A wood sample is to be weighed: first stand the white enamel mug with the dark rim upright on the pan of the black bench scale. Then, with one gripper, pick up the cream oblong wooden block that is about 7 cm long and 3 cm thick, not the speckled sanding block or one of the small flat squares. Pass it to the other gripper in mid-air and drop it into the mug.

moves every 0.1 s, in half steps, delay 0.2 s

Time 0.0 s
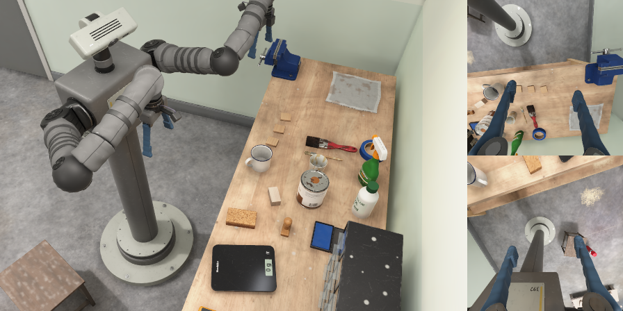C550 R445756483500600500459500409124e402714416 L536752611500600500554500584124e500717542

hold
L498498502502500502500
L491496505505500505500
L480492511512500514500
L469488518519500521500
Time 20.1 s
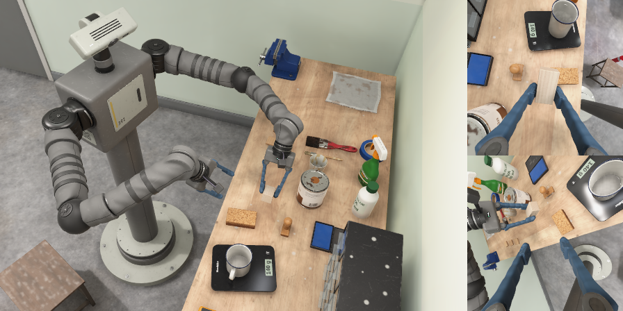C550 R504775451549581534456556430066e398752406 L541802463480588458406494533035e518756565

R584524454518512474500 L474470442471526506500
R561516469513510480500 L481476455477520505500
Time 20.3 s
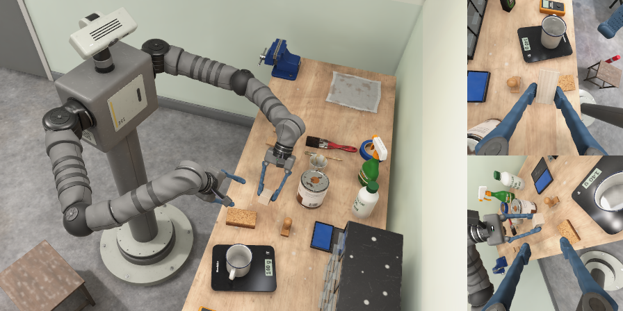C550 R513777446556574537458564435066e400757407 L538799458473583452410495542035e517757562

R535508483508506487500 L486486472
L494492485492506501500
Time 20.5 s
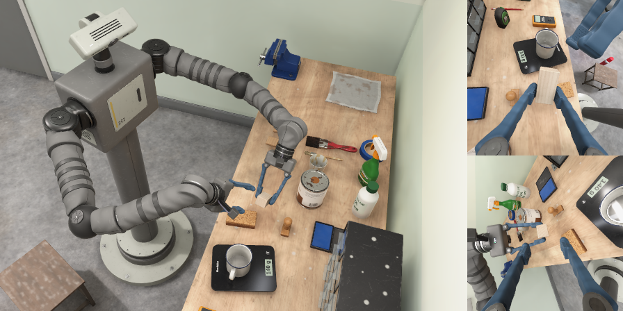C550 R521780442562568539461570440066e402762408 L536796453468578447413498550035e516758559

hold
R502500500
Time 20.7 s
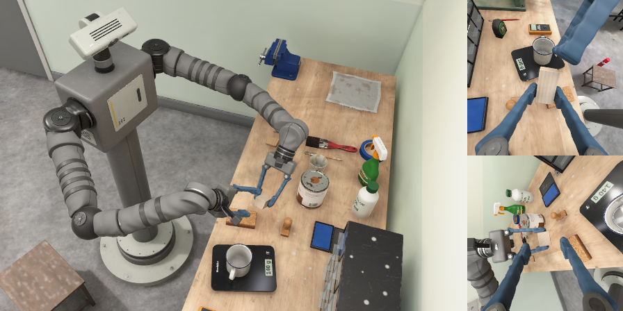C550 R525781440566564540463573443066e403765409 L535795449464575445416499554035e515758556

L500500500
hold
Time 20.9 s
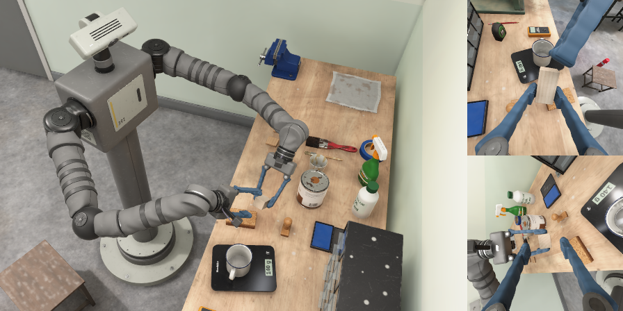C550 R525781439566563540463574444066e403765409 L535794449464574444416500554035e515758556

R504504503
R511510506
R522520513
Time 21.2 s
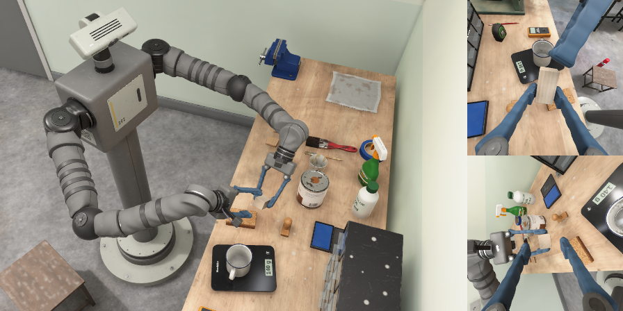C550 R526781439567563540463574444066e403766409 L535794449464574444416501554035e515758556

R535530522
R539534524
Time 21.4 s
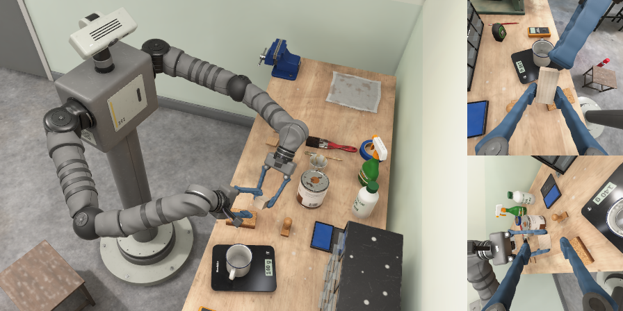C550 R526782440567563540463574444066e403766409 L535795449464574444416501554035e515758556

R535532520
R524522514
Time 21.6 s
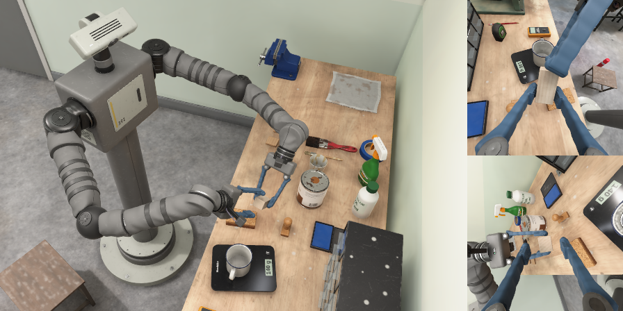C550 R530785442567563540463574444066e407767411 L535795449464574444416501554035e515758556

hold
hold
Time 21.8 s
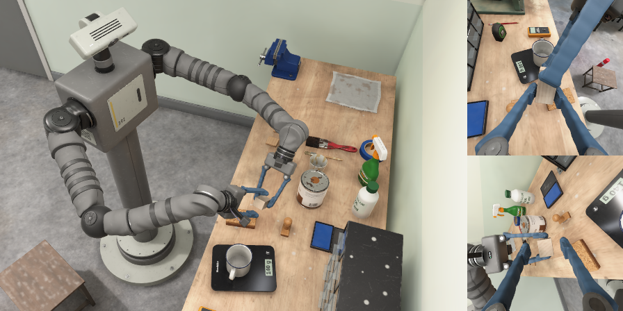C550 R532787443566563540463574444066e408768412 L535795449464574444416501554035e515758556

hold
R500502500500500500460
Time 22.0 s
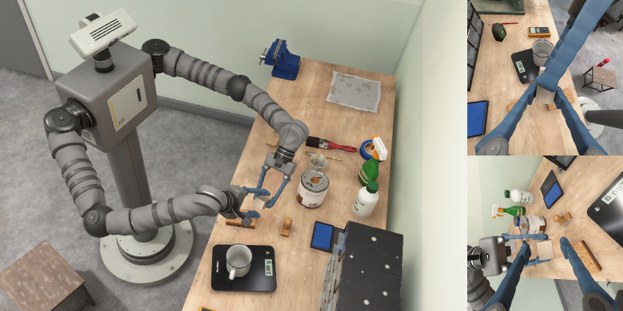C550 R533788444567563540463574444066e409768413 L535795449464574444416501554035e515758556

R500500500500500500460
R500500500500500500460
hold
R500500500500500500460
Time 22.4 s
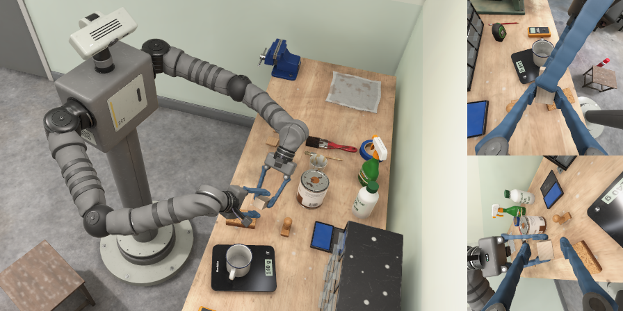C550 R533788444567563540463574444066e409768413 L535794449464574444416501554035e515758556

R500500500500500500470
hold
